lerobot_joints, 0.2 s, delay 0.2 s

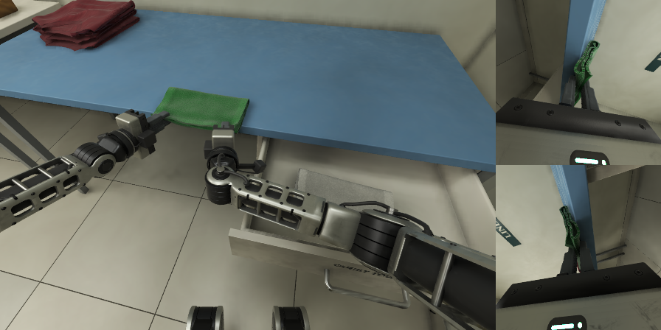R joints 38 1 -73 76 -43 -65 0, 562 60 810, 98 4 -18, -18 4 -98, 8. L joints 33 50 -56 83 52 7 -81, 601 232 811, 87 -47 -18, 18 -5 98, 12. Torso joints 355. Base. Head 0 52. Camera 115 0 1221, 62 0 -79, 0 -100 0
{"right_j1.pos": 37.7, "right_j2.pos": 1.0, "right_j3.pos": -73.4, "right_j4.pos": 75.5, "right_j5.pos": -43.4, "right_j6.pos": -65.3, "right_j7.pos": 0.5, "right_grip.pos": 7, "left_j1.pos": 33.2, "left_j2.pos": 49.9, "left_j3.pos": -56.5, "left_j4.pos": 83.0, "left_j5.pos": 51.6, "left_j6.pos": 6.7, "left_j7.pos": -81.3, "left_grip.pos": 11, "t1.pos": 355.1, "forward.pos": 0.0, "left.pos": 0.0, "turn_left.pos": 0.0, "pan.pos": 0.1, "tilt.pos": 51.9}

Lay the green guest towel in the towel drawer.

{"right_j1.pos": 39.0, "right_j2.pos": 1.0, "right_j3.pos": -67.7, "right_j4.pos": 84.6, "right_j5.pos": -28.9, "right_j6.pos": -70.9, "right_j7.pos": -12.1, "right_grip.pos": 5, "left_j1.pos": 32.5, "left_j2.pos": 52.6, "left_j3.pos": -47.8, "left_j4.pos": 92.6, "left_j5.pos": 53.4, "left_j6.pos": -13.3, "left_j7.pos": -79.7, "left_grip.pos": 6, "t1.pos": 355.2, "forward.pos": 0.0, "left.pos": 0.0, "turn_left.pos": 0.0, "pan.pos": 0.1, "tilt.pos": 51.9}
